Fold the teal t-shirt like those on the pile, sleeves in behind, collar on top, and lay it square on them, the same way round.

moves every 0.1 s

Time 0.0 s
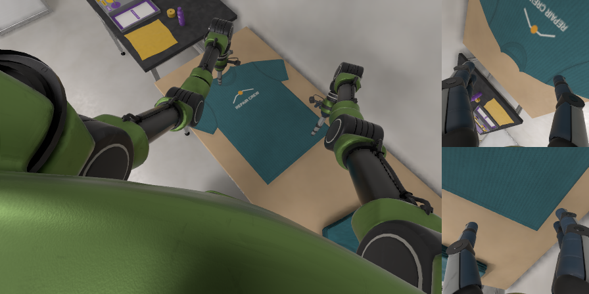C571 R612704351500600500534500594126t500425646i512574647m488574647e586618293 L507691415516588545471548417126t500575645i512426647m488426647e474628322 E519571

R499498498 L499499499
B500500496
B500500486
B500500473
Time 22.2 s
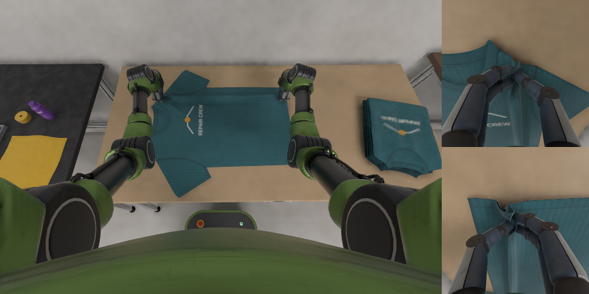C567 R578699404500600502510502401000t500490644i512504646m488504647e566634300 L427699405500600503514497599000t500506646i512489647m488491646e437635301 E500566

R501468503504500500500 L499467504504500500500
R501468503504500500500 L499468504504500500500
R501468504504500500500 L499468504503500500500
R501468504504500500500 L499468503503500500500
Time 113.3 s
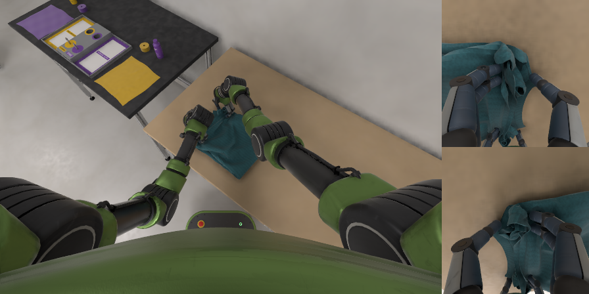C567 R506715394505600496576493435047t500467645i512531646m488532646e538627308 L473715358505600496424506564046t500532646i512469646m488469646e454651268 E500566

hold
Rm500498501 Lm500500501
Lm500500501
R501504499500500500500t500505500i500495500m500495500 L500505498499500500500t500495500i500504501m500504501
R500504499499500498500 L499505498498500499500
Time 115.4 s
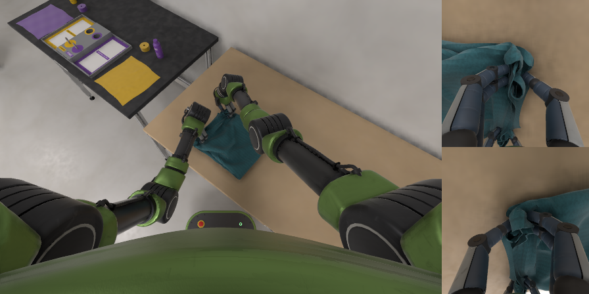C567 R508715392514598488575482437020t500491646i512528646m488528646e536623311 L476715355515598488425519563019t500519646i512482647m488482647e454651269 E500566

Rt500505500m500502500 Li500506500m500507500
Rt500506499 Li500506500m500502499
Rt500508496i500495499m500494499 Li500506500
Rt500515491i500487497m500486497 Li500502499m500503499
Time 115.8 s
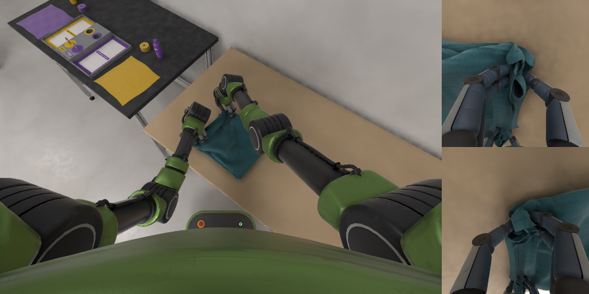C567 R508715392514598488575481437015t500497645i512528646m488528646e536623311 L476715355515598488425519563019t500520646i512485648m488483647e454651269 E500566

R502502498t500520487i500481495m500480495 Lt500490496i500508496m500510497
Lt500481492i500515494m500516494
Lt500475488i500519492m500520492
Ri500486496 L500504498500500500500t500480490
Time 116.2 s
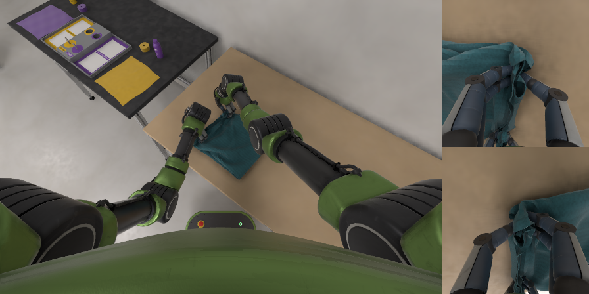C567 R509715392515598488575481437003t500503641i512522645m488523645e536623311 L476715355515598488425519563007t500512643i512489645m488487646e454651269 E500566

hold
Lt500483492
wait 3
R501500499 L500502498
R501497499 L500500497500500501500
R501493499501500501500 L500495497501500502500
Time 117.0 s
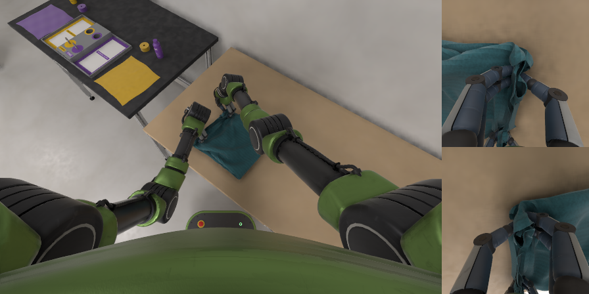C567 R509715392515598488575481437003t500503641i512522645m488522645e536623311 L476715355515598488425519563006t500512643i512490645m488488646e454651269 E500566

R501489498502500502500 L501490496502500503500
R502484498503500503500i500486496 L502485496503500503500
R502479497503500504500 L502481495503500503500
R502477498503500504500 L502478496503500504500
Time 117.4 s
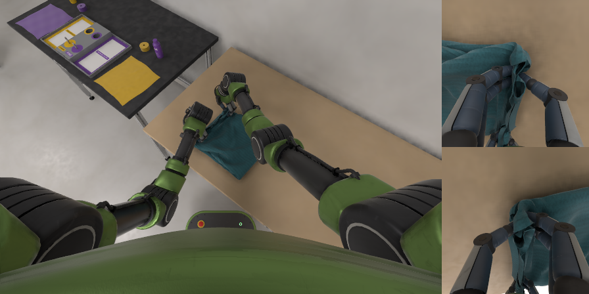C567 R509710391512599490576485437002t500503641i512521645m488522645e539630304 L476710353512599491424515564005t500512643i512490645m488489645e454652266 E500566

R502476498503500504500t500515491m500486496 L502476497503500504500
R502476499504500504500 L502475498503500505500
R501475499504500505500 L501475498504500505500
R500474499504500505500 L501474497504500505500t500483492
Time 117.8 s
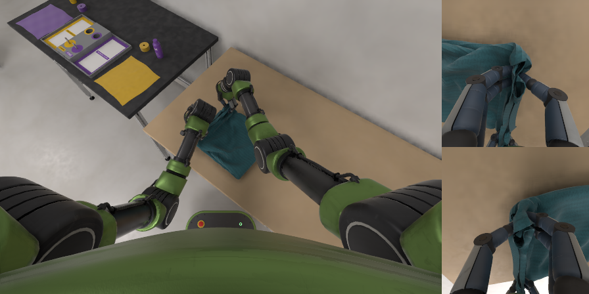C567 R509702391507600495576492436002t500503642i512522645m488521645e541634299 L477702353506600495424508564005t500512643i512490645m488490645e454652265 E500566

R500473499504500505500i500486496 L501474497504500505500
R501474499504500505500 L501474497504500505500
R501477500504500505500 L501476498504500505500
R500481500503500504500 L500481498503500504500
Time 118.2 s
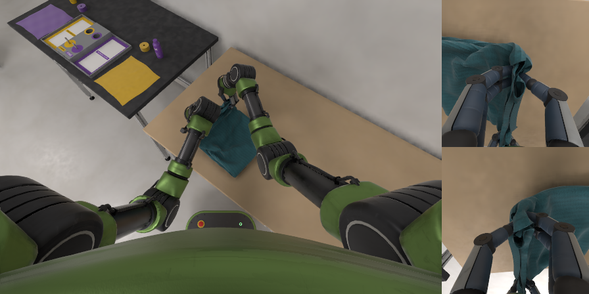C567 R509693391500600500577500436002t500502642i512521645m488521645e543637296 L477693353501600500423500564005t500512643i512490645m488490645e455652264 E500566

R500485500503500503500 L500486499502500503500
R500491499 L500492499
L500496499
L500498499500500501500
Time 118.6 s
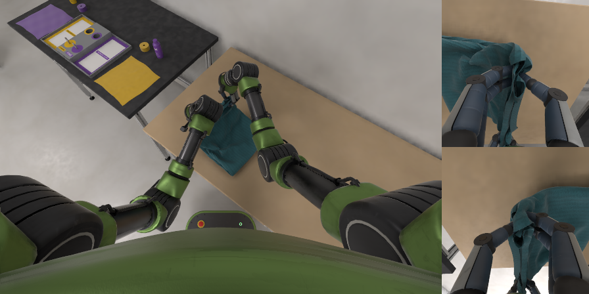C567 R509689391498600502577503436002t500502642i512521645m488521645e544638294 L477690353498600502423497564005t500512643i512491645m488490645e455652264 E500566

hold
hold
hold
hold
R499499500
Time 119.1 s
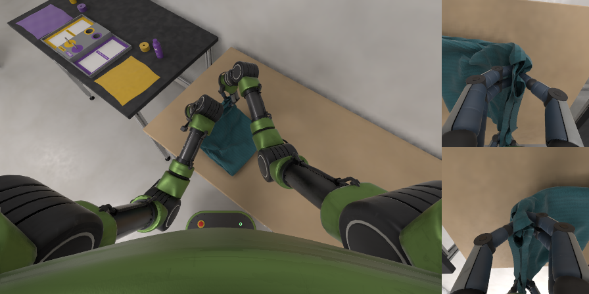C567 R509689391498600502577503436002t500502642i512521645m488521645e544638294 L477690353497600502423497564005t500512643i512491645m488490645e455652264 E500566

hold
hold
hold
R500495499501500501500 L500496498502500501500
R500491499502500502500 L500491498
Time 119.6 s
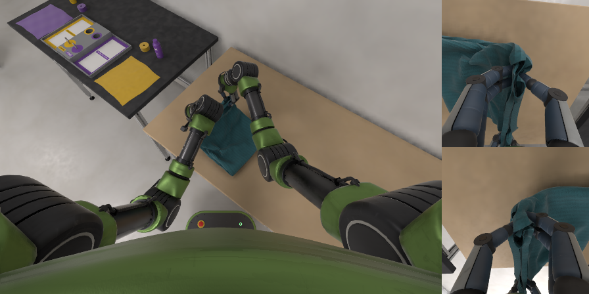C567 R509689392498600502577503436002t500502642i512521645m488521645e544638295 L477689353497600502423496564005t500512643i512491645m488490645e455652264 E500566

R499484499503500503500 L500484498504500503500
R499479500505500504500 L500478499505500504500
R498473501506500505500 L500474499506500505500
R498470500507500506500 L500470499507500505500
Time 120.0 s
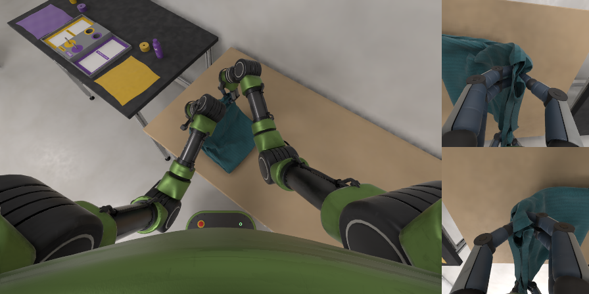C567 R508683392493599508576510436002t500502642i512521645m488521645e545640293 L477683353493599508424490564005t500512643i512491645m488490645e456652263 E500566

R498468500507500506500 L499468499507500506500
R498468501507500506500 L499468499507500506500
R498468501507500506500 L499468500507500506500
R498468501507500506500 L499468500507500506500
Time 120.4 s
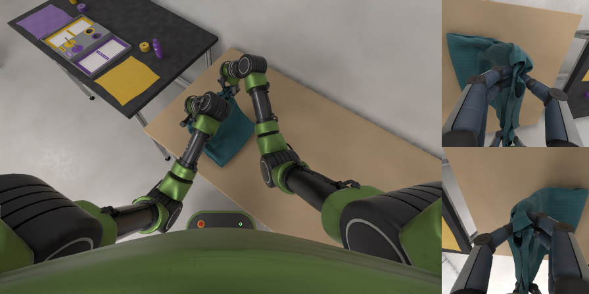C567 R507672393486598516575521437002t500502642i512521645m488521645e546641291 L476672353486598516425479563005t500512643i512491645m488490645e457652263 E500566

R498468501507500506500 L498468500507499506500
R497468501507499506500 L498468500507499506500
R497470501507499505500 L498470500507499506500
R497473501507499505500 L498473500506500505500t500482491
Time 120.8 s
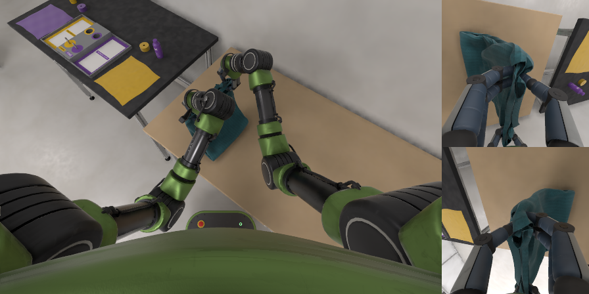C567 R506661394479595524574531440002t500502642i512521645m488521645e547642289 L476661354479595524426469560004t500512643i512491645m488490645e458651264 E500566

R498478501505500504500 L498479500505500504500
R498484500504500503500 L498484500504500503500
R499490500
L500495499
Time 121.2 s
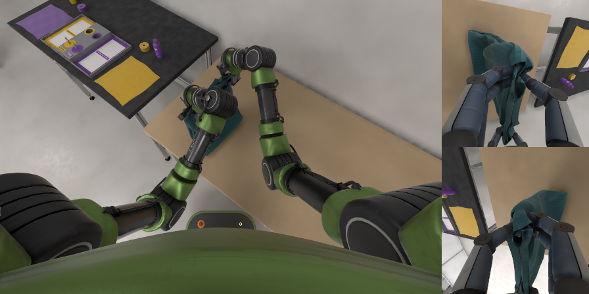C567 R505655394476593529572537442002t500502642i512521645m488521645e547642289 L475655354476593529428463558004t500512643i512491645m488490645e459651265 E500566

hold
hold
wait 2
R500496499e500496501 L500496499e500497501
R500490499e500490501 L499490499e500491501
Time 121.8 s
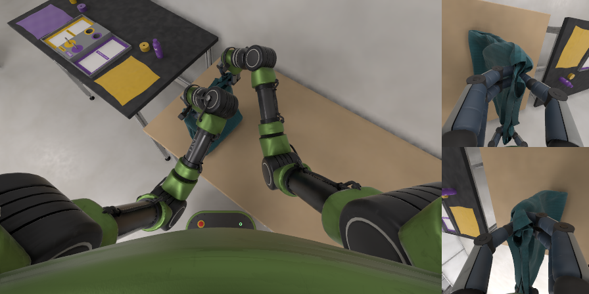C567 R505654394475592529572537442002t500502642i512521645m488521645e547642289 L475655354476593529428463558004t500512643i512491645m488490645e459651265 E500566

R500482499e500482501 L499482499e500483501
R500475499e500476502 L500475498e501477501
R500469499e500473503 L500469498e502474503
R500468499e499472503 L500468498e502473503
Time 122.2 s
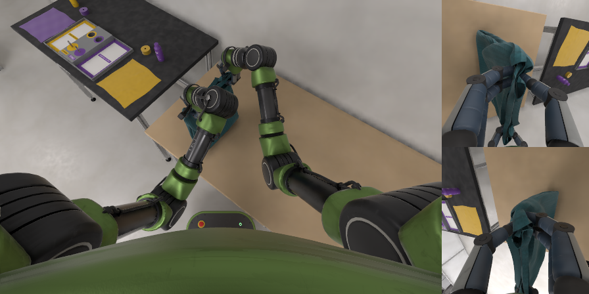C567 R506654394475592529572537442002t500502642i512521645m488521645e547642289 L475654354476593529428463558004t500512643i512491645m488490645e460651265 E500566

R500470499e500473502 L500471499e501473502
R500473499e500473501 L500473499e501473501
R500472498e500473502 L500473499e501473501
R500472498e500473501 L500473499e501474501
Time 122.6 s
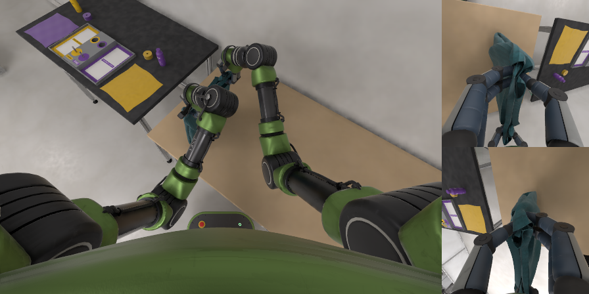C567 R506653394475592529572537442002t500502642i512521645m488521645e547642290 L475653354476593529428463558004t500512643i512491645m488490645e460651265 E500566

R500473498e500473501 L500473499e500474501
R500474499e500473501 L500473498e500474501
R500474499e500473501 L500474498e500474501
R500474499e500473502 L499474498e500474501
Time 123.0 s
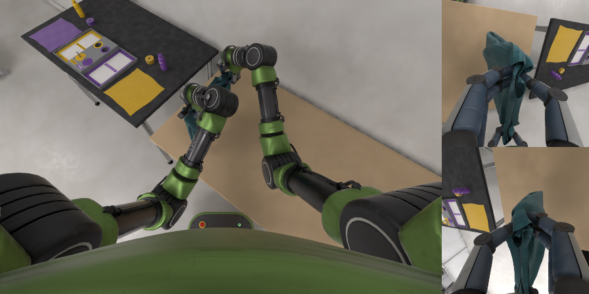C567 R506653394475592529572537442002t500502642i512521645m488521645e547642290 L475653354476593529428463558004t500512643i512491645m488490645e460651265 E500566

R500474499e500474501 L499475499e500474501
R500478499e500474500 L499478499e499475499
R500484499e500479499 L500485499e499479499
L500492498
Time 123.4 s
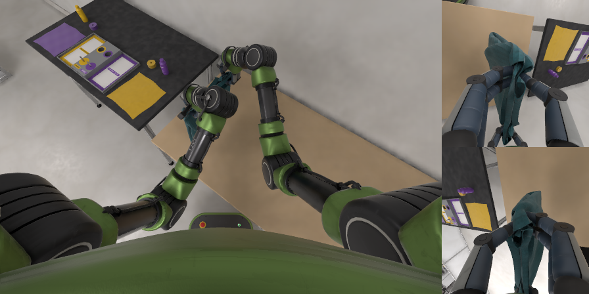C567 R506654394475592529572537442002t500502642i512521645m488521645e547642289 L475654354476593529428463558004t500512643i512491645m488490645e459651265 E500566

hold
hold
R500499499
hold
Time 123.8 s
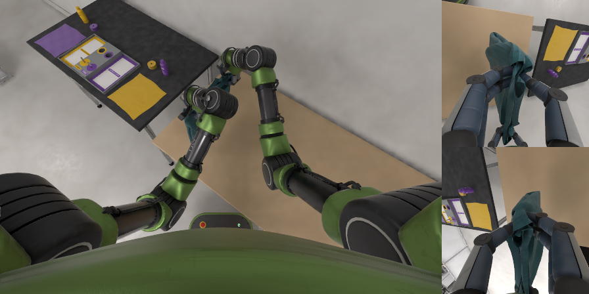C567 R506655394475592529572537442002t500502642i512521645m488521645e547642289 L475655354476593529428463558004t500512643i512491645m488490645e459651264 E500566

hold
hold
hold
hold
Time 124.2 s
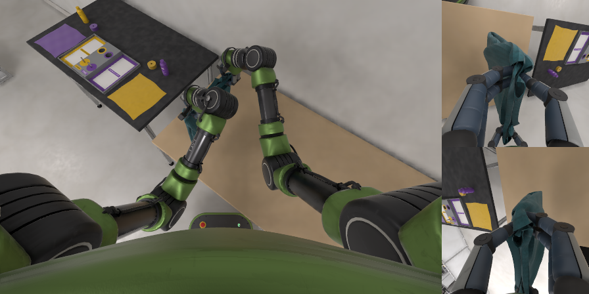C567 R506655394475592529572537442002t500502642i512521645m488521645e547642289 L475655354476593529428463558004t500512643i512491645m488490645e459651264 E500566

hold
hold
hold
hold
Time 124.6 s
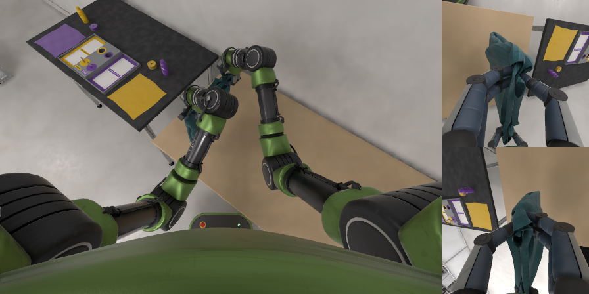C567 R506655394475592529572537442002t500502642i512521645m488521645e547642289 L475655354476593529428463558004t500512643i512491645m488490645e459651264 E500566

hold
B499498496
B496494486
B492488472
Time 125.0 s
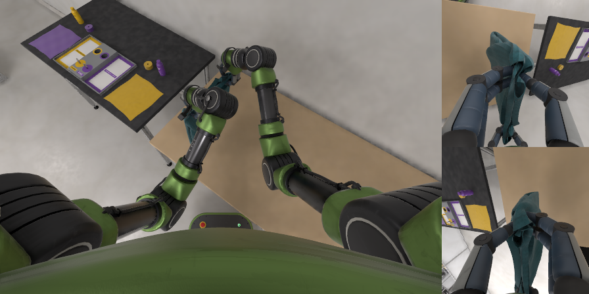C567 R506655394476593529573537442002t500502642i512521645m488521645e548642289 L476655354476593529427463558004t500512643i512491645m488490645e460651263 E500566

B488482458
B485478446
B482474437
B479471430
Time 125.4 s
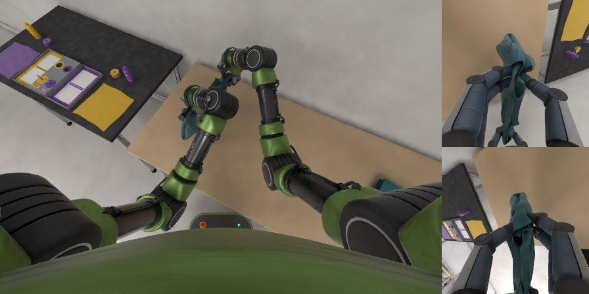C567 R506655394476593529572537442002t500502642i512521645m488521645e544642290 L475655353476593529428463558004t500512643i512491645m488490645e457651263 E500566

B478470427
B478470426
B479471429
B481473434
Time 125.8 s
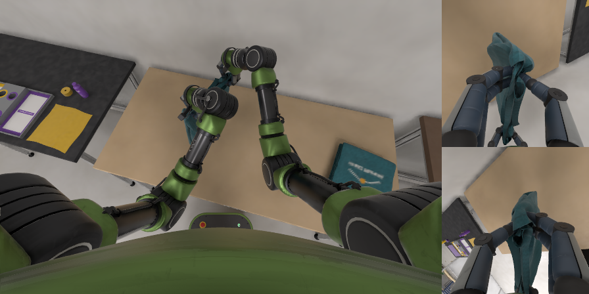C567 R505655394475592529572538442002t500502642i512521645m488521645e543642291 L475655354475593529428463558004t500512643i512491645m488490645e456651264 E500566

B483476442
B486481452
B490486465
B495491479
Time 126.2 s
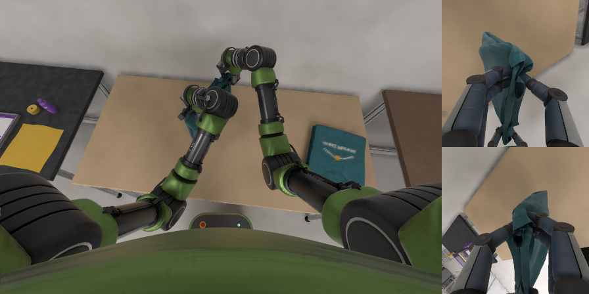C567 R505654395475592529572538442002t500502642i512521645m488521645e544642291 L474655354475592529428462558004t500512643i512491645m488490645e457651265 E500566

B498496490
Rt500516491 B501495489
B503489478
Ri500486495 B504481464
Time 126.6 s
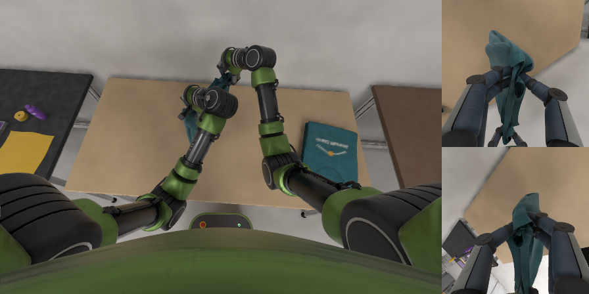C567 R507655395476593529573537442001t500503642i512521645m488521645e549642290 L476655354476593529427463558004t500512643i512491645m488490645e461651264 E500566

Rt500516490i500485495m500485495 B505474452
B505469441
B506465433
B506462428
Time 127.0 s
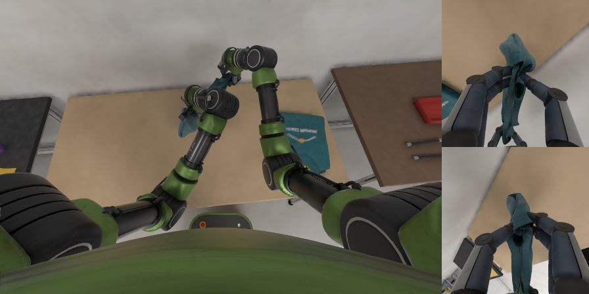C567 R506655394475592529572537442001t500503642i512521645m488521645e543642289 L475655354476593529428463558004t500512643i512491645m488490645e456651262 E500566

B506462427
B506463428
R498498497 B506466432
B505469439
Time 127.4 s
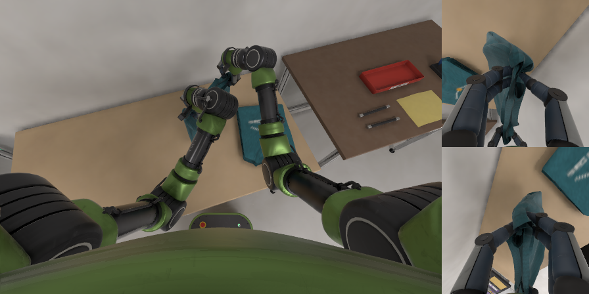C567 R505655394475592529572538442001t500503642i512521645m488521645e543642289 L475655354475593529428463558004t500512643i512491645m488490645e456651262 E500566

B504474449
B504480461
B503487475
B501494489
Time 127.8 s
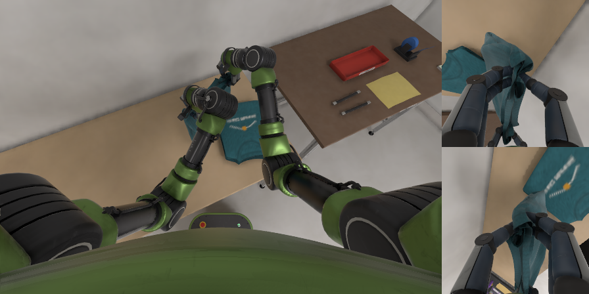C567 R504655394475592529572538442001t500503642i512521645m488521645e544642289 L474655354475592529428462558004t500512643i512491645m488490645e457651264 E500566

hold
hold
hold
hold
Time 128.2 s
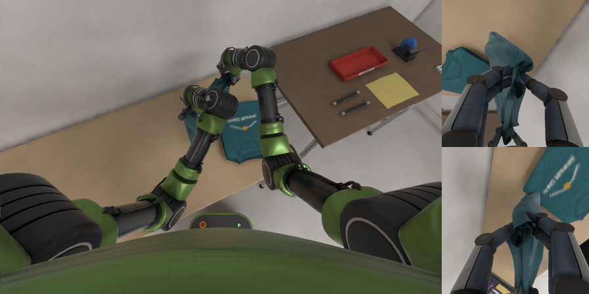C567 R506654394476593529573537442001t500503642i512521645m488521645e548642289 L475655354476593529427463558004t500512643i512491645m488490645e460651265 E500566

hold
hold
hold
hold
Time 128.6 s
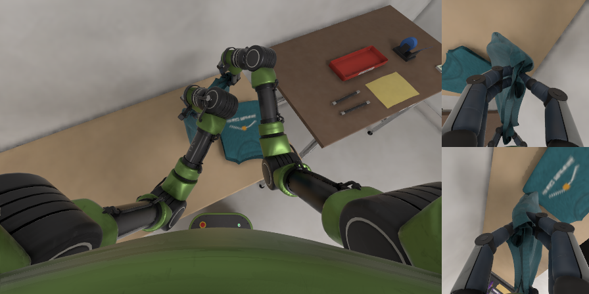C567 R505655394475592529572538442001t500503642i512521645m488521645e547642289 L475655354475593529428463558004t500512643i512491645m488490645e459651264 E500566

hold
hold
hold
hold
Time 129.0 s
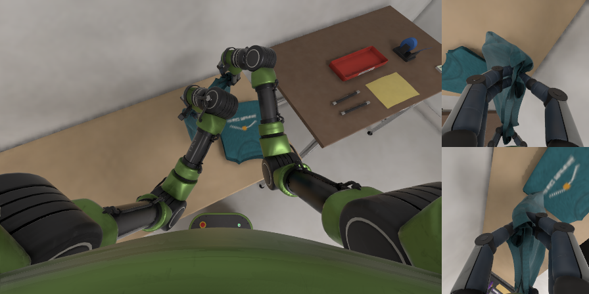C567 R506655394476592529573537442001t500503642i512521645m488521645e547642289 L475655354476593529428463558004t500512643i512491645m488490645e460651264 E500566

hold
hold
hold
hold
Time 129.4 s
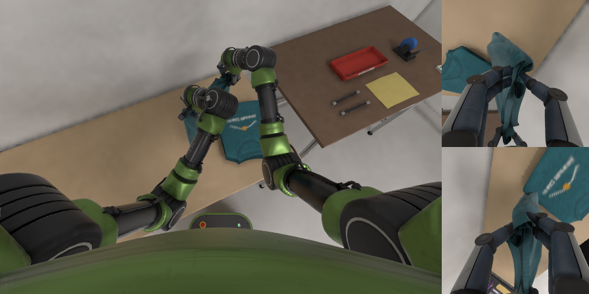C567 R505655394475592529572537442001t500503642i512521645m488521645e547642289 L475655354476593529428463558004t500512643i512491645m488490645e459651264 E500566

hold
hold
hold
hold
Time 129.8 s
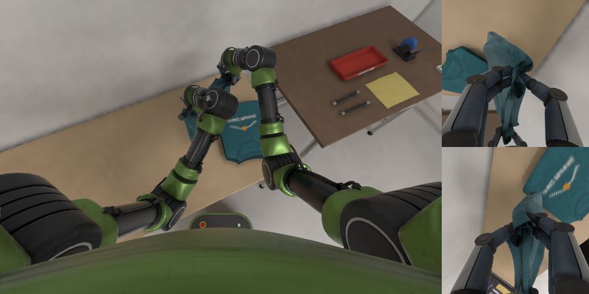C567 R506655394475592529572537442001t500503642i512521645m488521645e547642289 L475655354476593529428463558004t500512643i512491645m488490645e459651264 E500566

hold
hold
hold
hold
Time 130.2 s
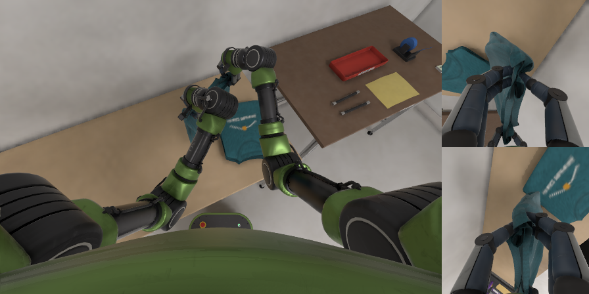C567 R506655394475592529572537442001t500503642i512521645m488521645e547642289 L475655354476593529428463558004t500512643i512491645m488490645e459651264 E500566

hold
hold
hold
hold
hold
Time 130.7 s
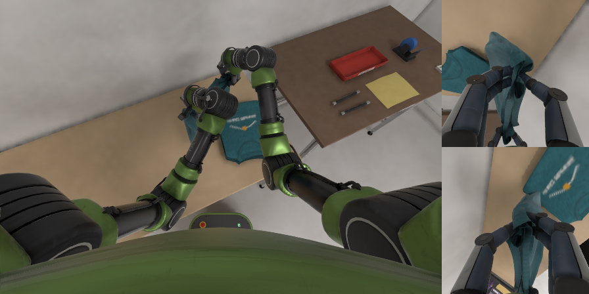C567 R506655394475592529572537442001t500503642i512521645m488521645e547642289 L475655354476593529428463558004t500512643i512491645m488490645e459651264 E500566

hold
hold
hold
hold
hold
